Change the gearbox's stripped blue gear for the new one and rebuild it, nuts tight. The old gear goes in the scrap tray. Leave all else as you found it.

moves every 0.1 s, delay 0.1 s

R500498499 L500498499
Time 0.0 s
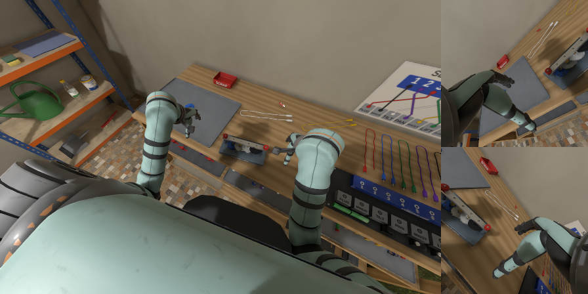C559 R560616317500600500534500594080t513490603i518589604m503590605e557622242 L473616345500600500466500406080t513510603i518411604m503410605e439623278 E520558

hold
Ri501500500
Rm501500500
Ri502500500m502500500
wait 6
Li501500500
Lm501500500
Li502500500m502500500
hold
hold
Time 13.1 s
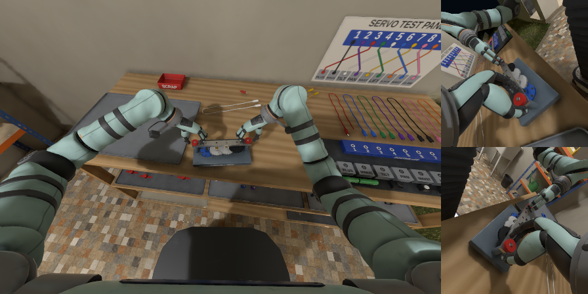C556 R527616338500600500400500494035t513515605i519563605m505563605e578603283 L476616335500600500400500495035t513485605i520437605m505436605e400580288 E501548

Ri501501500
hold
hold
R501499500t500505500i501497501m500496501 L499499499t500495500i501504501m500504501
R501496500 L500496498
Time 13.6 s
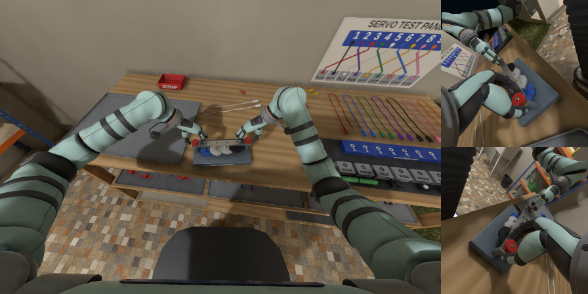C555 R528616339500600500400500494034t513516605i520563605m505563605e578603284 L476616336501600500400501495034t513484605i520437605m505437605e400581289 E501548

R500496500t500505500i500496500e497499502 L500496498t500495500i500505500m500505500
Rt500505500i500494500m500494500 Lt500495500i500507500m500506500
Rt500505500i500494500m500494500 Lt500495500i500507500m500506500
Ri500495500m500494500 Lt500501500i500506500m500505500
Rt500499500i500494500m500494500 Lt500501500i500507500m500506500
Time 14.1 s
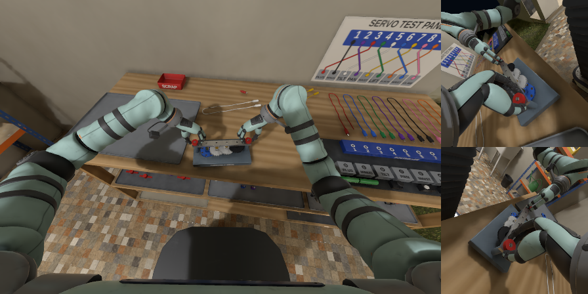C556 R528615338500600500400500494021t512521605i520556606m505555606e578603283 L476615335500600500400500495021t513479605i520446606m505444606e399580288 E501548

Rt501506498i499496499m500497498 Lt500493498i499504498m500503498
Rt502517495i499492497m500493496 Lt502481495i499508497m500507497
Rt503527490i498488495m500489494 Lt503472490i498511495m500511494
R501498499500499500500t503528489i498487495m499488494 L500498499500499500500t503472489i498513495m499512494
R501498499500494500500m499488495 L500498499500494500500i497513495m499513494
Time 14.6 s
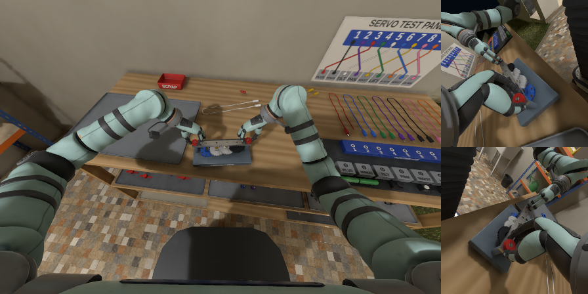C556 R528615338500600500400500494018t512524604i520554605m505554605e578603284 L476615335500600500400500494017t514477604i521448605m506446605e399580288 E501548

R501498499500489500500t504526490 L500498499500489500500
R500497499500487500500i498486495 L500498499500487500500
R500497499500487500500 L500498500500487500500t501474490
R500498498500487500500 L500498500501487500500
R500498498500486500500 L500498500501486500500
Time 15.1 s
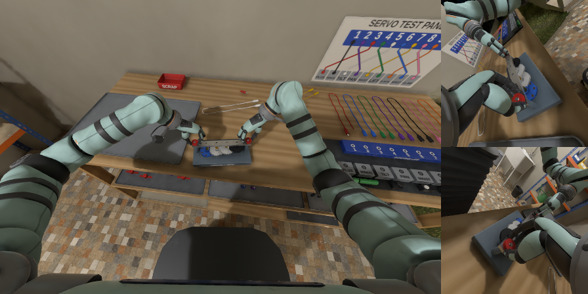C556 R527615338500600500404500471017t512524604i521555605m504553605e578598288 L476615335500600500404500472017t514476604i520448605m505446605e396580286 E501548

R501498499500486500500 L500498500500486500500
R501498499500487500500 L500498500500486500500
R501498498500487500500 L500498500500486500500
R501498498500486500500 L500498500500487500500
R500498499500486500500 L499498499500487500500
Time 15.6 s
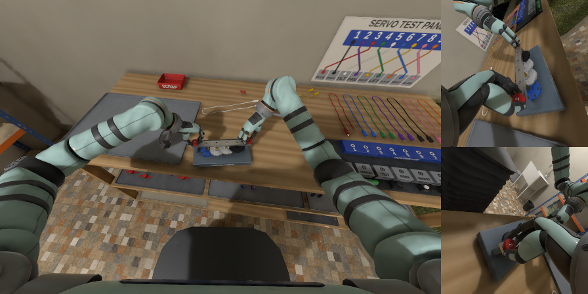C556 R528615338500600500416500446017t512524604i521554605m504553605e577593292 L476615335500600499415500448017t514476604i520448605m505446605e395580284 E501548

R501498499500488500500e501486510 L499498499501487500500
R501497498501493499500 L499498500501492501500
hold
R501498499500499500500
L499498499500500500500
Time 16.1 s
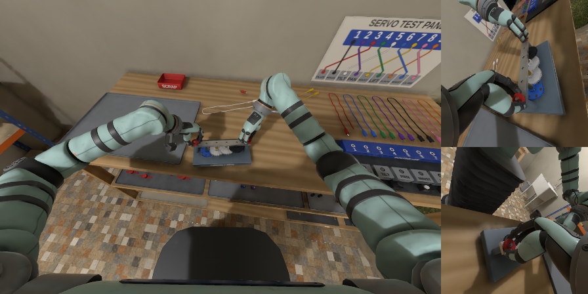C556 R527615338500600500423500436017t512524604i521555605m504553605e578589295 L476615335500600500422500438017t514476604i520447605m505445605e395580284 E501548

hold
R501498498500497500500t505524490i496485495 Lt500476491
R500497498500477500500t505522492i496486496m501490496e499475515 Lt499478492i498512496m500513495
R501496497500460500500t504517495i498490497m500493497e495457524 Lt499479492m500512495
R502495498500472500500t500507498i501497499m500498499e495467517 L499498500t499480493i498511497
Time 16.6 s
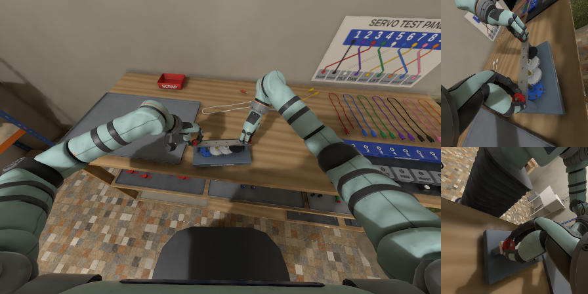C556 R527615338500600500447500415018t513523604i520555606m505553605e577580300 L476615335500600500422500438017t513476604i520447605m505445605e394580284 E501548

R501495498500490500500t499500500i501501500m499500500e498484507 L499498500500496500500m500511495
R502495498t499500500i501501500m500501500 L499498499500477501500t499481493e505506501
R501496499501504500500t499499500i500502500m500502500 L499497500500460501500t499486496i499508497m500508497
R500498499501523499500t500499499i501503499m500502499 L499496501501470500500t500495499i500503499m500504499
R500499498500543500500t500495499i500506499m500505499 L499495500t501501500i500499500m499500500
